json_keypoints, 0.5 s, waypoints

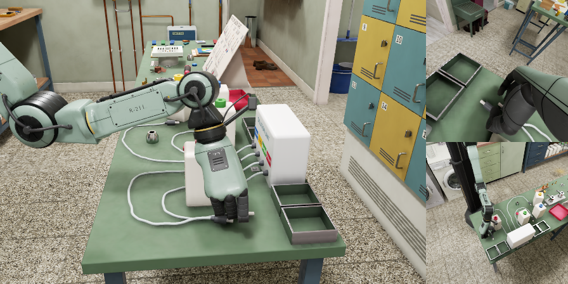R 626 -366 42, 31 23 -92, -27 -91 -31, 19, tips 22 29 129, 23 82 130, 8 53 90, -13 48 80. Camera 293 -928 516, 39 81 -45, 90 -44 0
{"arm": {"points": [588.0, -393.2, 153.1, 630.8, -348.4, 48.5, 620.5, -384.0, 36.3], "thumb": [22.4, 29.4, 128.5], "index": [22.7, 82.5, 130.3], "middle": [7.8, 52.5, 89.9], "ring": [-13.5, 48.1, 79.9]}}

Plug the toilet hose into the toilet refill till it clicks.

{"arm": {"points": [598.6, -382.1, 123.3, 641.9, -339.1, 18.4, 631.7, -372.2, 6.9], "thumb": [22.4, 31.1, 128.6], "index": [23.3, 81.2, 130.3], "middle": [7.8, 52.5, 90.0], "ring": [-13.5, 47.9, 79.3]}}
